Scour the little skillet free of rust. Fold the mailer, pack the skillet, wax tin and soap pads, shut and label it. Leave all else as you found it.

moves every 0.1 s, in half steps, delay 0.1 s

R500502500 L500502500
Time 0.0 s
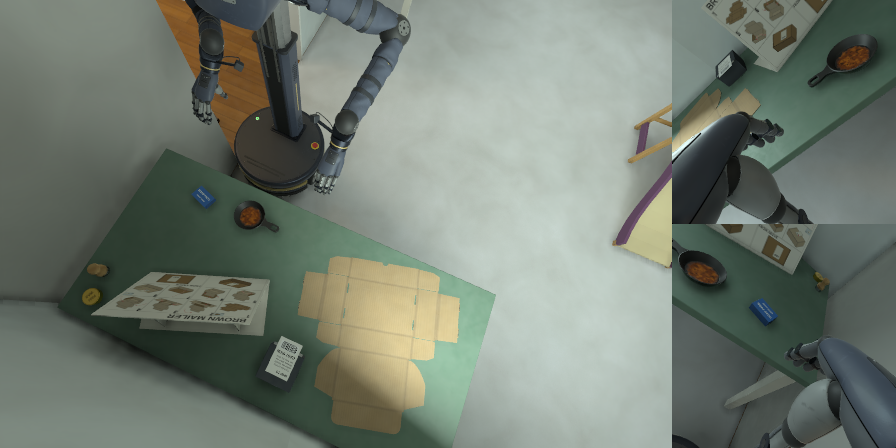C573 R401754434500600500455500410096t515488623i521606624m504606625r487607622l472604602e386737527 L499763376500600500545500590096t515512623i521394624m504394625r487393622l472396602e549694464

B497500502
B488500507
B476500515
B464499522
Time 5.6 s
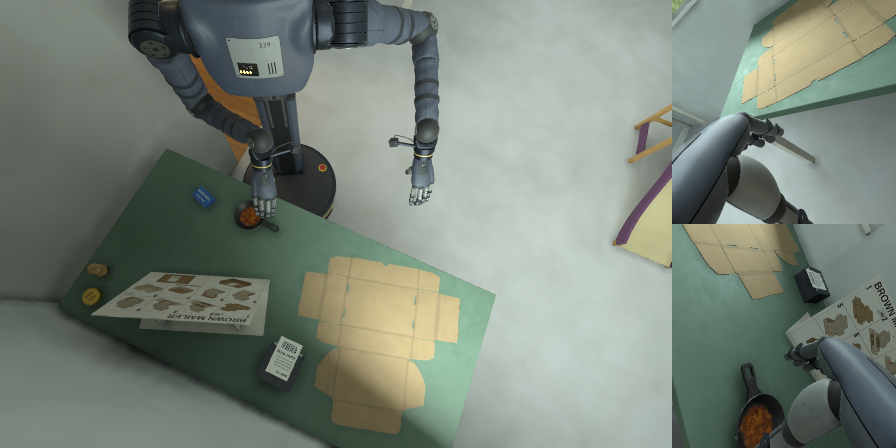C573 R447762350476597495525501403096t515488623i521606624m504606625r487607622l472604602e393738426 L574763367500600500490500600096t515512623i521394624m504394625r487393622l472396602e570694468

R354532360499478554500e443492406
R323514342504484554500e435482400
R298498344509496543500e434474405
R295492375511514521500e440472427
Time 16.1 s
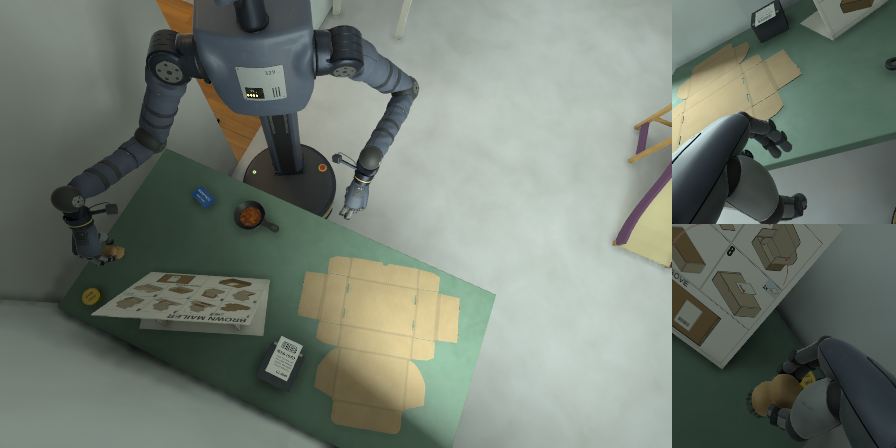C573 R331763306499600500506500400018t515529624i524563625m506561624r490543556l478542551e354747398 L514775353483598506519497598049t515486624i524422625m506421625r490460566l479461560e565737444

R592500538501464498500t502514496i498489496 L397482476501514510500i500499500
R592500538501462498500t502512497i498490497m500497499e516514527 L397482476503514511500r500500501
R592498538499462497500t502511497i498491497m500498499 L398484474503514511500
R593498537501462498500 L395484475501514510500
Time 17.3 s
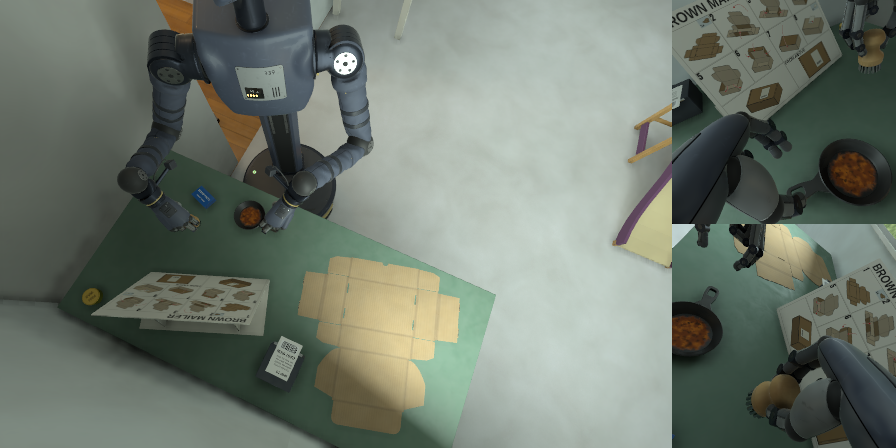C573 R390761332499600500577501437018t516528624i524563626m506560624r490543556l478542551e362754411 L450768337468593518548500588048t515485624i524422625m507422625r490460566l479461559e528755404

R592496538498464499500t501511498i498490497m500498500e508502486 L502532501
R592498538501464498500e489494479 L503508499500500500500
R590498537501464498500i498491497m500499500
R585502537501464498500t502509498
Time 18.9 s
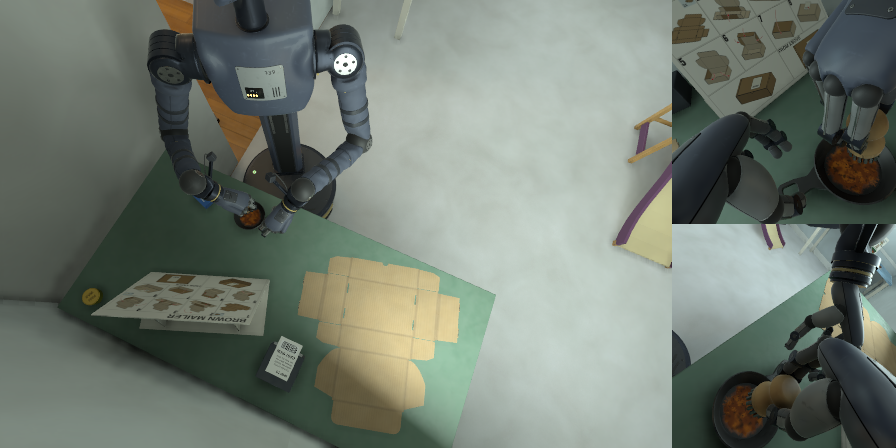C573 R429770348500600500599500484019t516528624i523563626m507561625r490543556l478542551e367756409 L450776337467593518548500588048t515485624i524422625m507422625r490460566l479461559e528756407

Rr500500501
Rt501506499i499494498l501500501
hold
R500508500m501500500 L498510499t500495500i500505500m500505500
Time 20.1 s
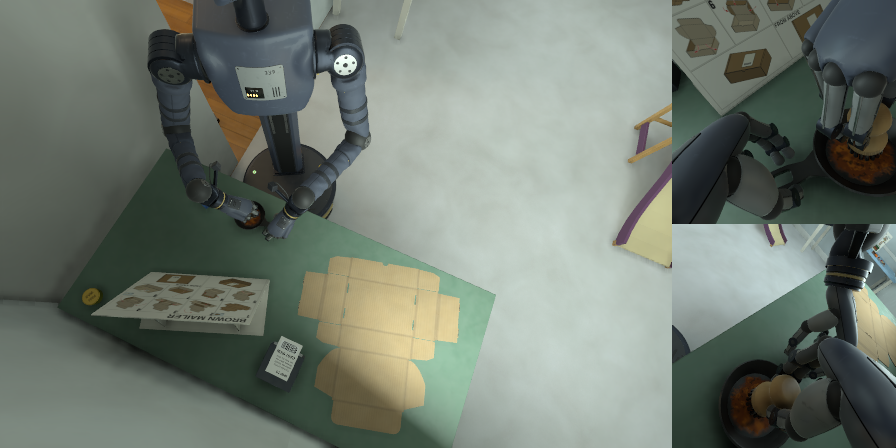C573 R428784347500600500599500484019t515528624i524563626m506561625r490543556l479542551e368756414 L450793336467593518547499588029t516476625i524432625m507433625r490460566l479461559e527757411

R500510500 Lt499500500i500505500m500505500
R499508502 Li500505500m500501500
R500508500 L500502500500498500500i500505500
R500508500 Lt500496499i500502499m499502499
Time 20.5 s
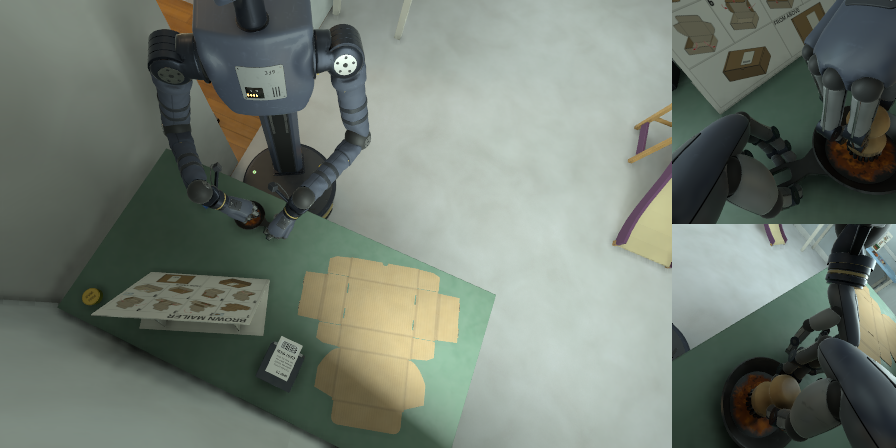C573 R428786347500600500599500484019t516528624i524563626m506561625r490543556l478542551e368756415 L450793336467593518547500588023t515476625i524438626m507437626r490460566l479461559e527757411

Lt501482496i499506498m499509497r500500498l500500499
Lt503470490i498513495m499515494r500500497l501500497
Lt504464485i497517493m499518491
Lt504465486r500500497l501499497
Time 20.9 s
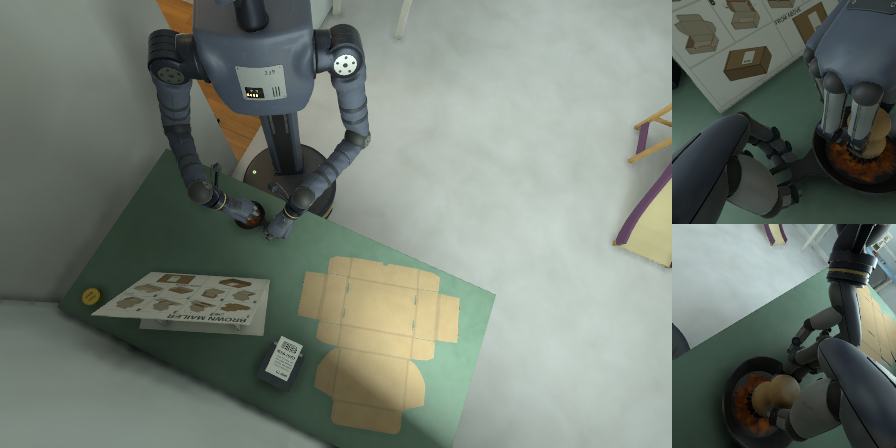C573 R428786347500600500599500484019t516528624i524563626m506561625r490543556l478542551e368756415 L450793336467593517546500589020t515473624i524439625m506437626r490460565l479461558e527758411

R503504495 Li496518493m499519491r500500497l501500497
R512506481
R521508478t502508498 Lr500500497l500500498
R523508500
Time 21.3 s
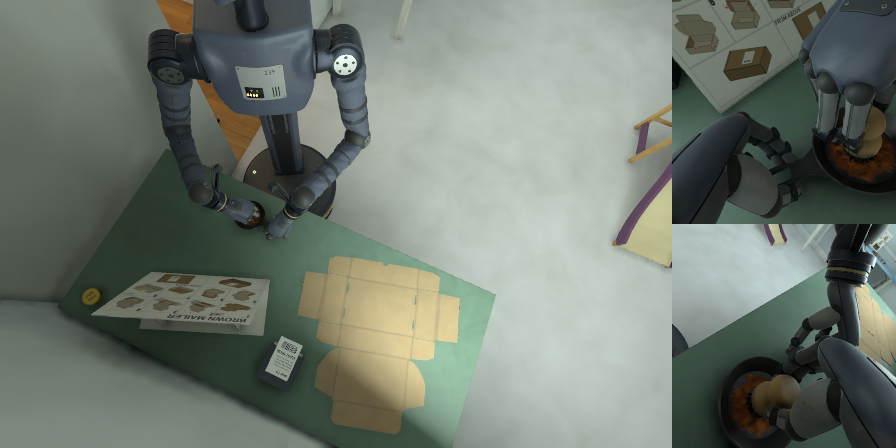C573 R429786346500600500599500484019t516528624i524563626m506561625r490543556l478542551e369757413 L449793336467593517546500589019t515473624i523440625m507438625r491460561l480461555e527758411

R516508527 Lr499500497l500499498
R499508539
R479508537t501511497m500498499
R464510520t501512497 Lr500499498l500499499
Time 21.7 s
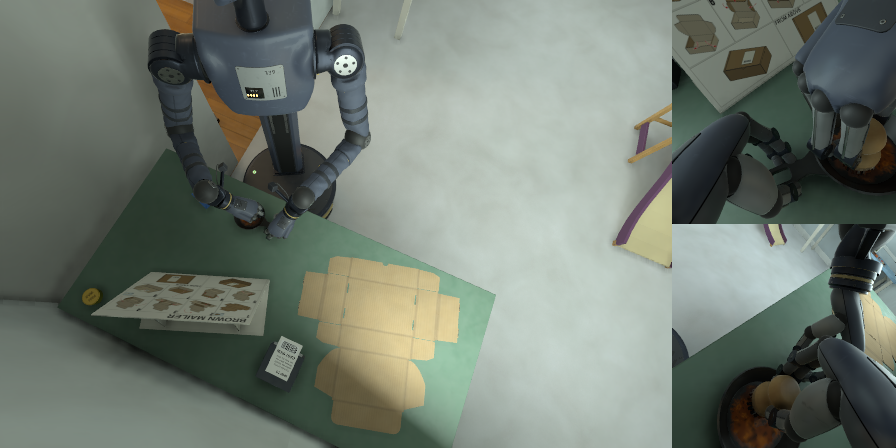C573 R432787349500600500599500484020t516527624i524562626m506561625r490543556l478542551e369757416 L450793336467593517546500589019t515473624i523440625m507438625r490460558l479460553e527758411

R460510501i499492497
R466510479t501514497i498491497m500496499
R479510466t502515497i498490497m500495499 Li498517493r500498499l500499499
R498510461t502516496i498490497m499494498
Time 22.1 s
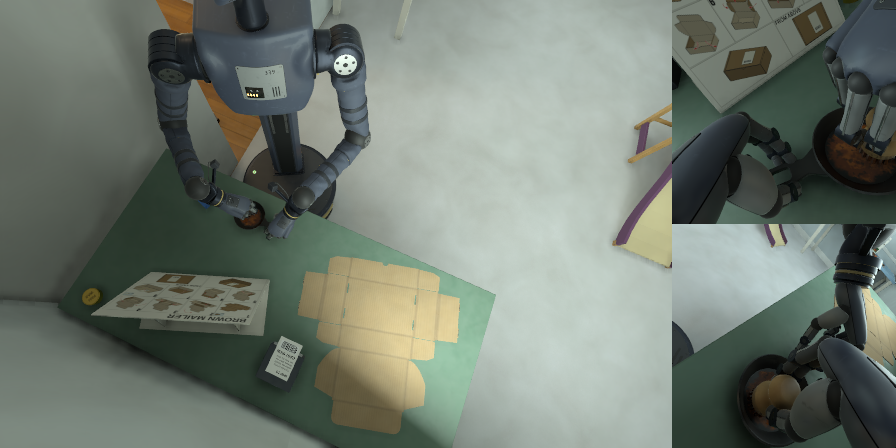C573 R425787349500600500599500484020t516527624i524562625m507562625r490543556l478542551e364755418 L450793336467593517546500589019t515473624i523440625m507438625r490459557l479459552e527758411

R518510467t502515496
R532510482t502513496i498491497m500495498
R538510500t502512497m500499500
R533510523
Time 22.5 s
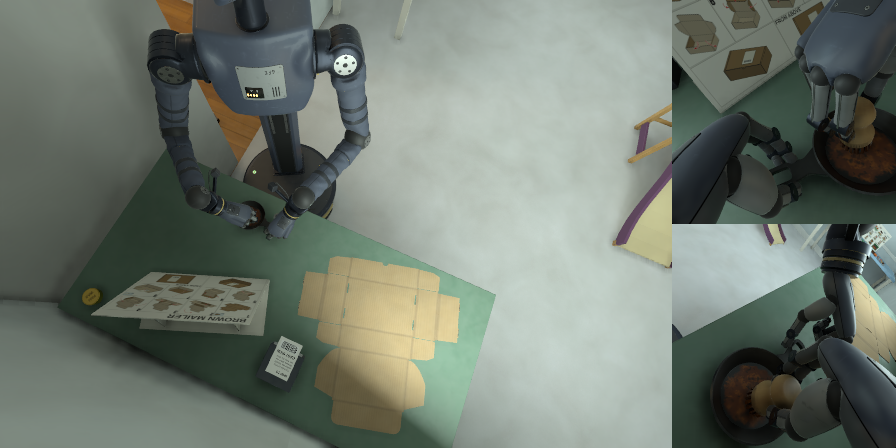C573 R428787343500600500599500484018t516527624i524562625m506559624r490543556l478542551e367756411 L450793336467593517546500589019t515473624i524440625m507438625r490458556l478458551e527758411

R520510536t502515497
R500512542t502517496i499491497m500497499
R479512537
R464512520t501516496
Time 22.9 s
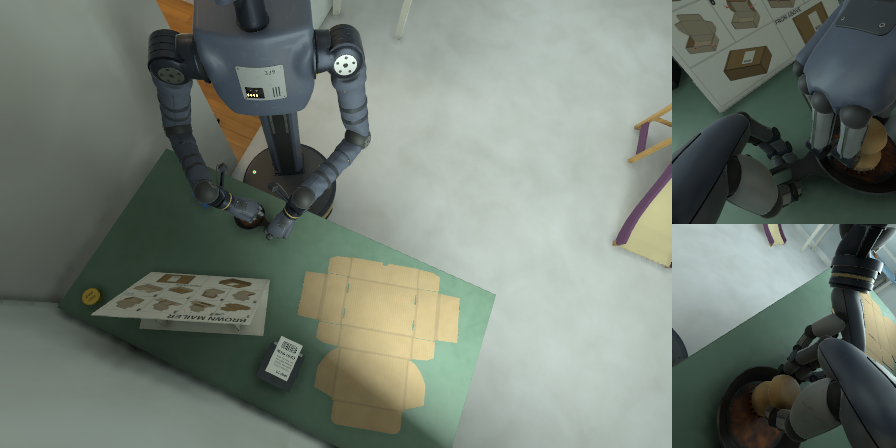C573 R432787349500600499599500484019t516527624i523562625m505561624r490543556l478542551e368756415 L450793336467593517546500589019t515473624i524440625m507438625r490458556l478458551e527758411

R458512502t501515496
R464512482
R476512466
R497512460t501513497
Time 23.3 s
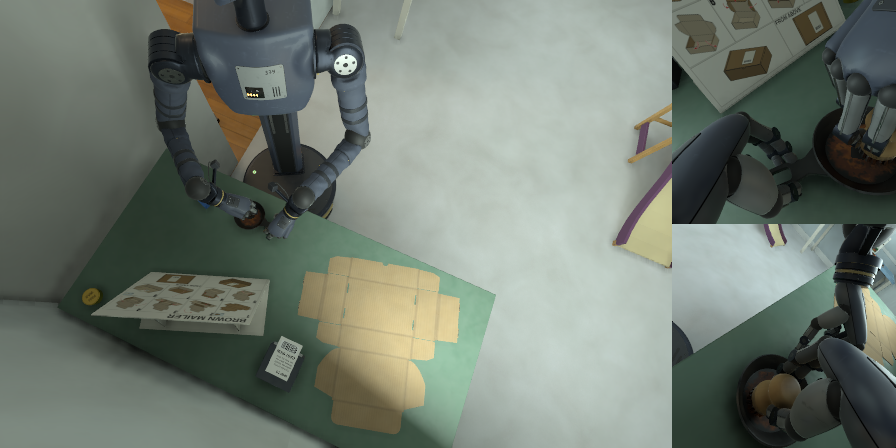C573 R426787350501600499599499484019t516528624i524563625m506562625r490543556l478542551e363755417 L450793336467593517546500589019t515473624i524440625m507438625r490458556l478458551e527758411

R517512466
R532510482
R538510500m501498500
R532510520t502513497
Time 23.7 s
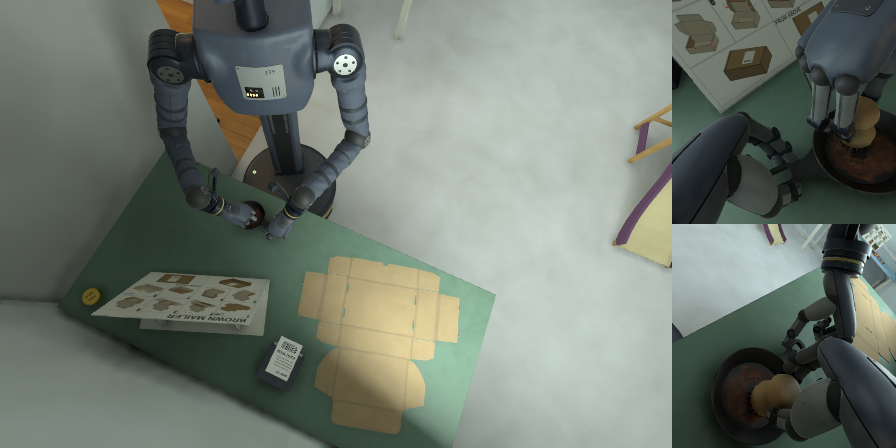C573 R428787343500600500599500484019t515527624i524562625m506560624r490543556l478542551e366755411 L450793336467593517546500589019t515473624i524440625m507438625r490458556l478458551e527758411

R521510534i498491498
R500510542i498492498
R481512538t501512497
R466512521t501511497m500498499
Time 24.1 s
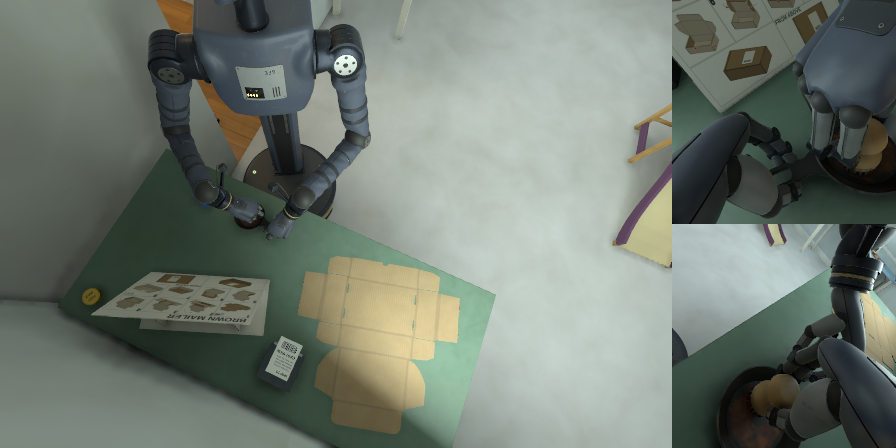C573 R432787349500600499599500484019t516527624i524562626m506561625r490543556l478542551e367756415 L450793336467593517546500589019t515473624i524440625m507438625r490458556l478458551e527758411

R458512502t501510498m500499500
R462512481
R476512466m500498500
R497512460
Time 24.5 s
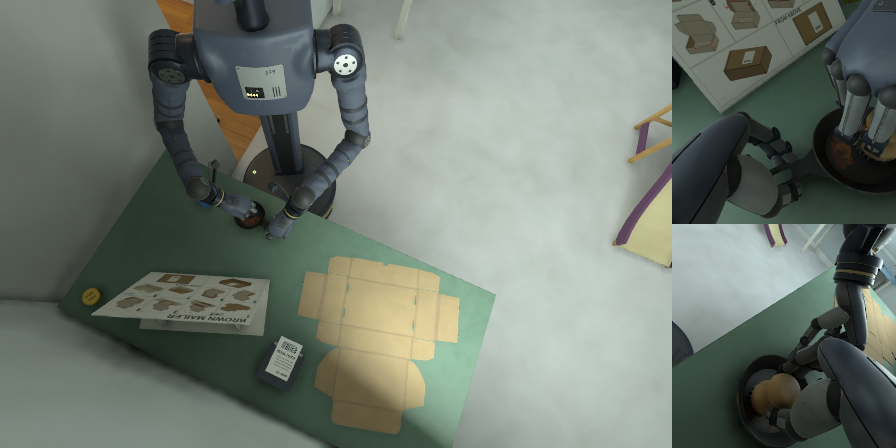C573 R426787350501600499599499484019t515528624i524563626m506562625r490543556l478542551e362754417 L450793336467593517546500589019t515473624i524440625m507438625r490458556l478458551e527758411

R517512466
R533512481t501510498i499493498m500497499
R539510498t501510498
R532510520i499494498m500498499 Lt504464485m498517492
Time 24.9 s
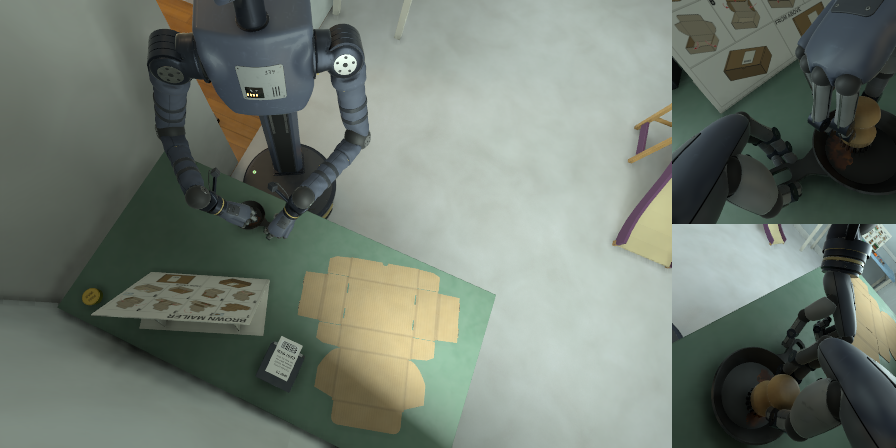C573 R428787343500600500599500484020t515526625i524562625m506560625r490543556l478542551e365755410 L450793336467593517546500589019t515473624i524440625m507438625r490458556l478458551e527758411

R520510536
R500510542t502510498
R479510537t502511497
R464512520t502512497i499492498m500497499
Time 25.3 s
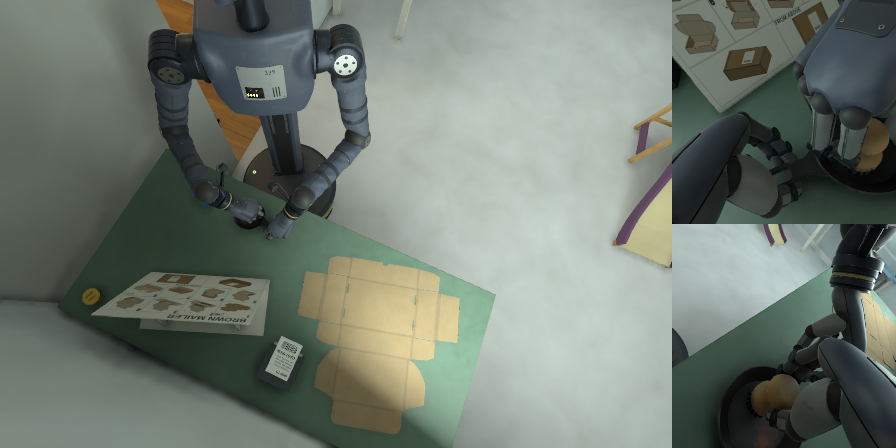C573 R432787349500600499599500484020t515527625i524562625m506561625r490543556l478542551e366755414 L450793337467593518546500589019t515473624i524440625m505438625r490458556l478458551e527758411

R460512501t502513497
R465510481t502513497i498490497m500495498
R476512466
R497512460
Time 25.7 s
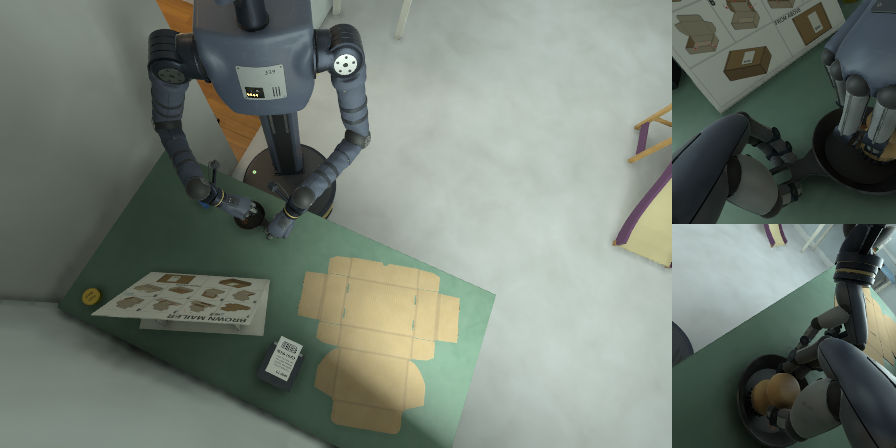C573 R426787350500600500599499484019t515528624i525563626m506561625r490543556l478542551e360753416 L450793337467593517546500589019t515473624i524440625m505438626r490458556l478458551e527758411

R517512466t502512497
R532512480
R539512498t502514496m500498499
R534510521
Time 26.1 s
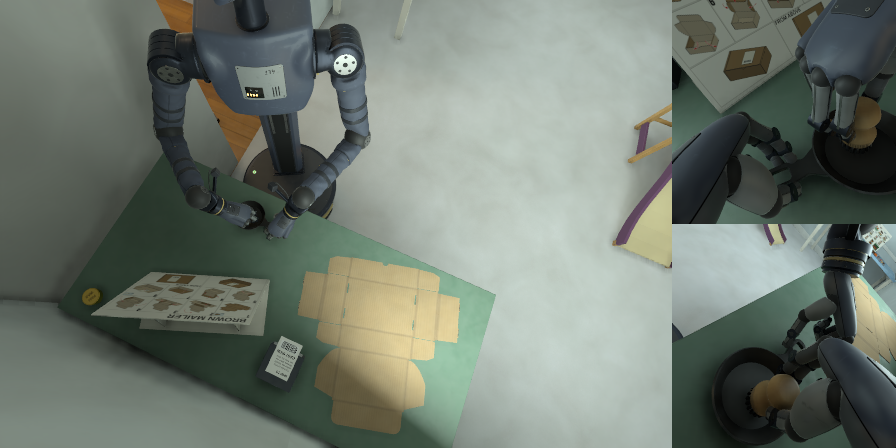C573 R428787343500600500599500484019t516526624i524561625m506559624r490543556l478542551e363754409 L450793336467593517546500589019t515473624i524440625m505438626r490458556l478458551e527758411

R520510536t502517496
R499510539t503519495i498490497m500497500
R479510537t503520494m500496499
R466510521t502518495i498489496m500496499
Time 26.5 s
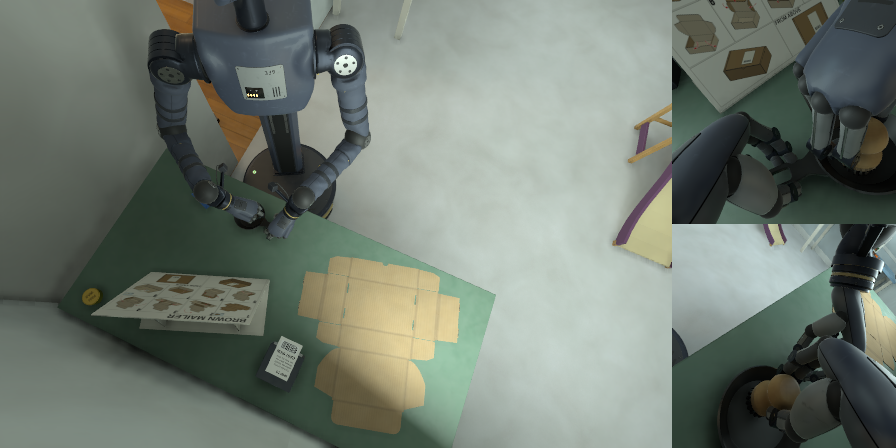C573 R432787349500600499599500484019t515527624i524562625m506560624r490543556l478542551e364755413 L450793336467593518546500589019t515473624i524440625m505438626r490458556l478458551e527758411

R458512502t502516496
R465512481t501515496m500497499
R476512466
R498512461
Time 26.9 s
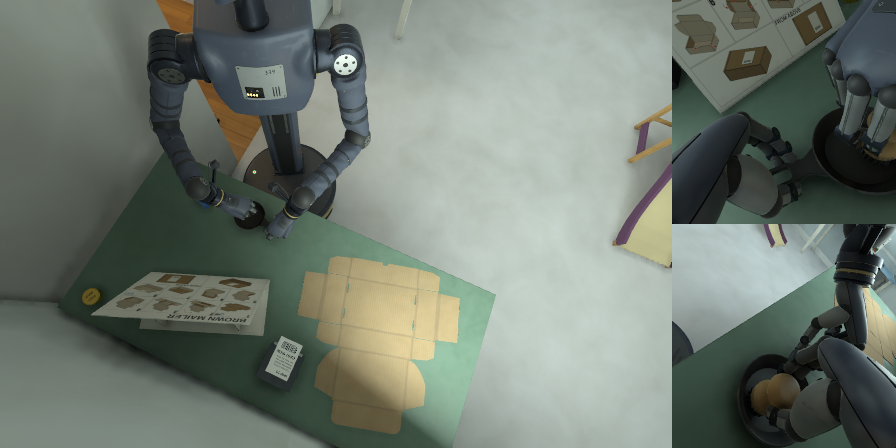C573 R426787350501600500599499484019t516528624i523563625m506560624r490543556l478542551e359753415 L450793337467593517546500589019t515473624i524440625m505438626r490458556l478458551e527758411

R517510466 Lt503465485i496518492
R532510480t502516496
R539512498
R534510521
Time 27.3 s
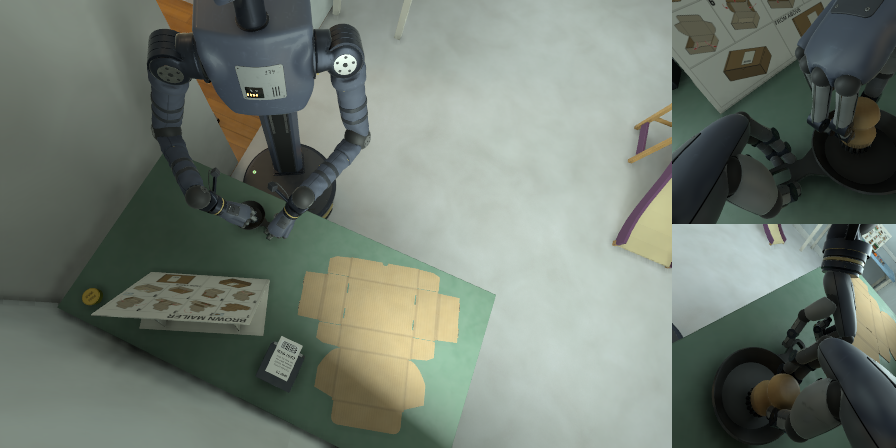C573 R428787343500600500599500484019t515527624i523562625m506560624r490543556l478542551e362754409 L449793336467593517546500589019t514473624i522440625m505438626r490458556l478458551e527758411

R520510536
R500512542
R481512535
R464512520t502518495
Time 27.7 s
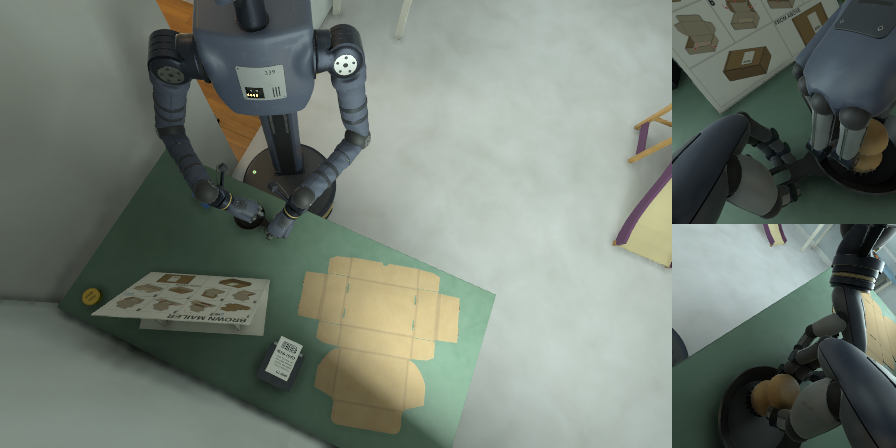C573 R432787349500600499599500484019t515527624i523562625m506560624r490543556l478542551e363754413 L449793337467593517546500589019t514473624i522440625m505438626r490458556l478458551e527758411

R458512502
R464512482
R476512466
R497512460
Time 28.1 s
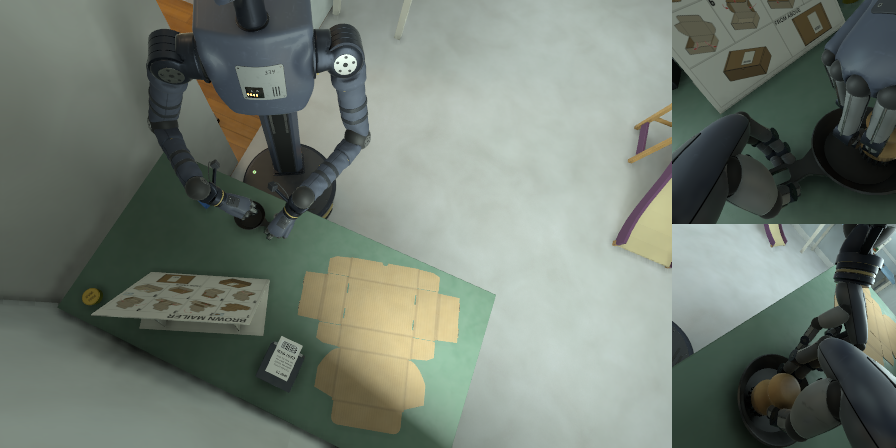C573 R426787350501600499599499484019t515528624i523563625m506561624r490543556l478542551e358752415 L449793337467593517546500589019t514473624i522440625m505438626r490458556l478458551e527758411

R511512464
R511512479t502515496m500499501
R505512492m500497499
hold
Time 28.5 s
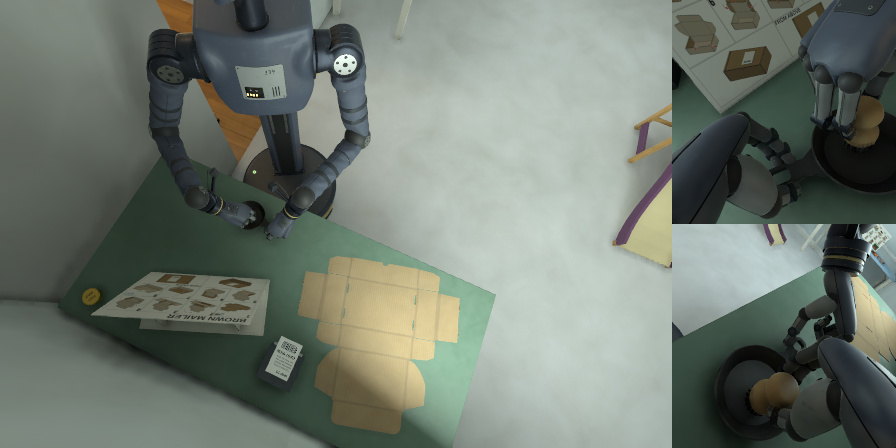C573 R426787343500600500599500484017t515529624i523563625m506558624r490543556l478542551e360753409 L449793337467593517546500589019t514473624i522440625m505438626r490458556l478458551e527758411

Rt503513497
R506512499i499490497m500498499
R522512499
R534510507t503513497m500499500
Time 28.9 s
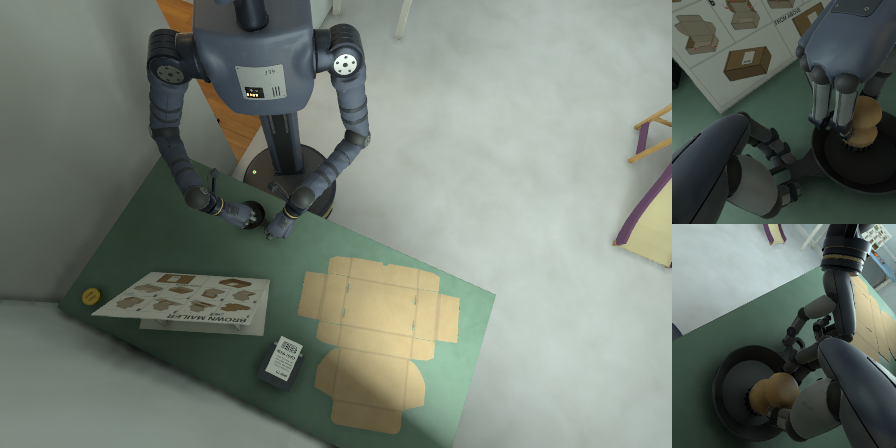C573 R427787343500600500599500484017t515528624i523562625m506557623r490543556l478542551e360753409 L449793337467593517546500589019t514473624i522440625m505438626r490458556l478458551e527758411

R533510523
R523512535t503512497
R501512540m500500499
R481510538i498491498
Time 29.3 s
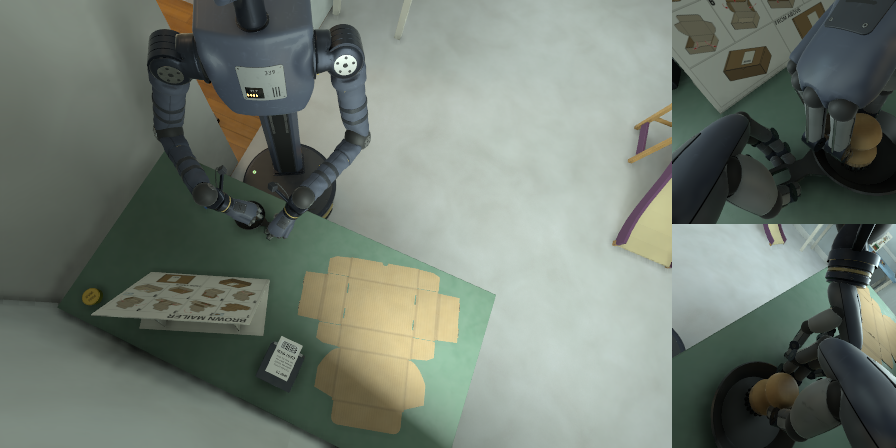C573 R433787346500600499599500484017t515528624i524562625m506557624r490543556l478542551e363754410 L449793336467593517546500589019t514473624i522440625m505438626r490458556l478458551e527758411

R465512523
R458512502i498490497m500499500
R463512479t502511497
R477512465
